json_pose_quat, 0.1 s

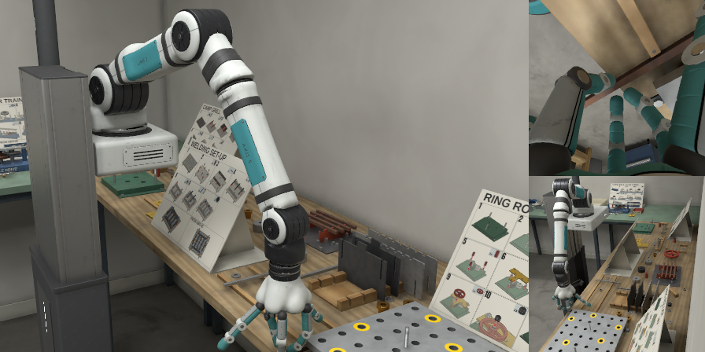R 179 -556 26, 0 0 -100, -1 -100 0, 18, tips 0 -17 146, 110 -36 132, 10 14 146, -10 14 146, -113 -37 129. Base. Camera -383 -1405 654, 50 82 -27, 85 -52 1
{"arm": {"position": [0.179, -0.556, 0.026], "rotation": [0.001, -1.000, 0.007, 0.002], "gripper": 0.018, "thumb": [0.000, -0.017, 0.146], "index": [0.110, -0.036, 0.132], "middle": [0.010, 0.014, 0.146], "ring": [-0.010, 0.014, 0.146], "little": [-0.113, -0.037, 0.129]}, "base": [0.000, 0.000, 0.000]}

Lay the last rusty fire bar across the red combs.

{"arm": {"position": [0.179, -0.555, 0.013], "rotation": [0.000, -1.000, 0.007, 0.002], "gripper": 0.017, "index": [0.114, -0.037, 0.128], "ring": [-0.011, 0.014, 0.146], "little": [-0.112, -0.036, 0.130]}}
